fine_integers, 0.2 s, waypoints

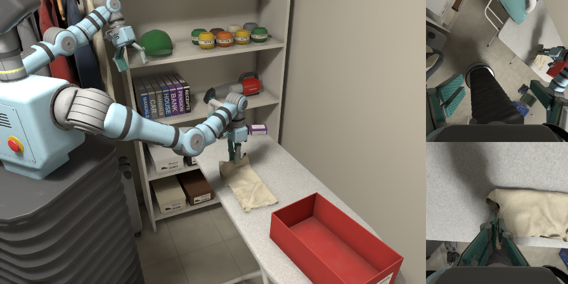R 463 -427 945, 0 0 -100, -65 -76 0, 2. L 520 17 1235, -8 -34 -94, -12 -93 35, 120. Camera -481 -766 1624, 78 36 -52, 40 -92 -3
46323,-42708,94511,29433,-10925,-29,205,51997,1721,123540,27771,-1900,-844,12000

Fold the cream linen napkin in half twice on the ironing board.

45214,-43835,95679,29847,-11301,257,309,52002,1712,123540,27771,-1903,-842,12000
